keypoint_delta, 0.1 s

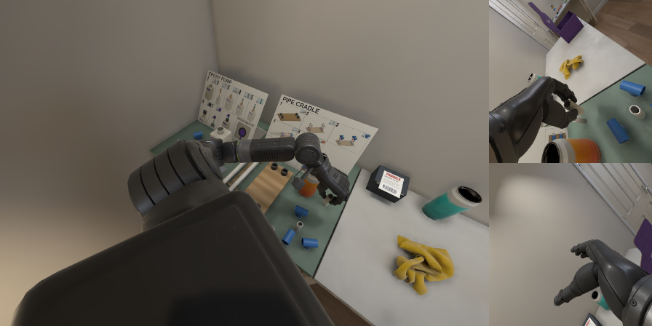R 525 95 -18, 23 0 97, 96 -15 -22, 96, tips 15 -12 123, 21 106 124, 4 106 125, -13 107 122, -28 104 102. L 287 534 279, 17 98 7, -82 10 56, 12, tips 16 -35 123, 25 -61 125, 6 -63 125, -10 -40 59, -21 -40 54. Base. Head 61 51. Camera 695, 0 78 63, 100 0 0

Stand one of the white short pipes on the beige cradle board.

R499500500501500501500499500 L462469522545489515524489527t502478491i497511496m500513494r500499498l500499498 B500500500
